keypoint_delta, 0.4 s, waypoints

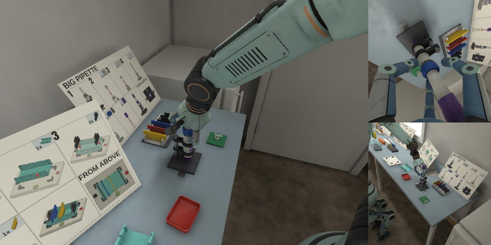R 19 419 513, -11 89 44, -23 -45 86, 54, tips 0 -35 147, 31 18 147, -30 17 147. Camera 574, 1 61 80, 100 -1 0

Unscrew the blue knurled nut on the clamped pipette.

R458500505529502494626497491t500500500i500500500m500500500
